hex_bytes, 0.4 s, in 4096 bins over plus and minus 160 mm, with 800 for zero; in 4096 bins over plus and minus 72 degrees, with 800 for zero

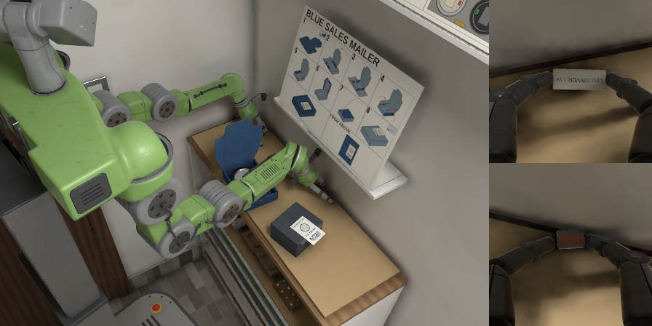R 230 1170 1014, 35 87 35, 71 0 -70, 32, tips 18 -24 144, 18 24 149, -18 104 128, -18 -104 128. L 49 1162 1295, 39 91 12, 31 0 -95, 57, tips 19 46 147, 18 -27 147, -18 -91 137, -18 92 138. Base. Camera 2050, 0 73 69, 100 0 0

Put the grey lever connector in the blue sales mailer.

800800800800800800E5780084F8088007CE7ED800800800800800800800800800800800800AAD800800800800813800800800800800800800800800800
